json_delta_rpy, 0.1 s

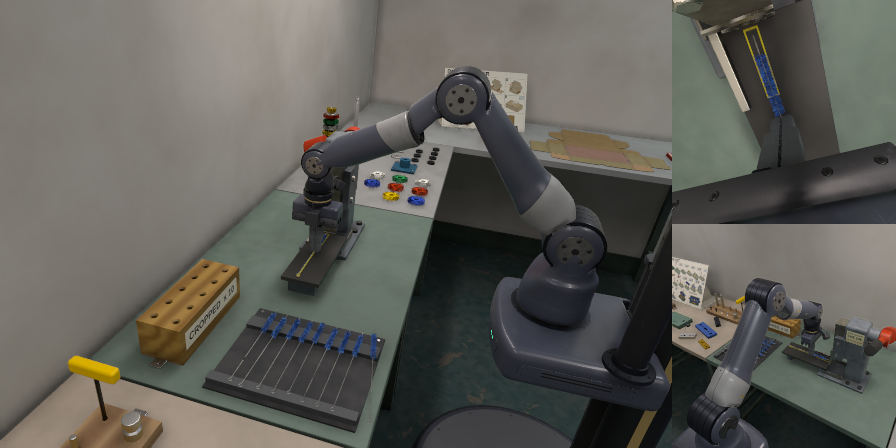R 607 -35 60, 0 -1 -100, -100 4 0, 1. Base. Camera 330 963 660, 20 -87 -46, -96 -26 6

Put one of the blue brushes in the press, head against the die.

{"arm": {"position": {"x": -0.1, "y": -1.9, "z": -1.0}, "grip": 0.00}}
